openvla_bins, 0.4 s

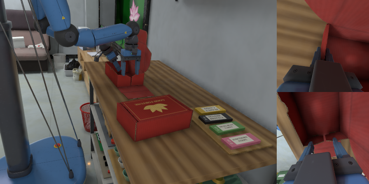R -44 -104 1119, -6 91 40, 92 -11 38, 66. L -128 -149 1333, 42 73 54, 40 38 -83, 17. Base. Camera 431, 7 -92 -39

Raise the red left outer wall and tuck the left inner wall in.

128 128 128 128 128 128 178 128 128 128 128 129 128 28 128 128 128
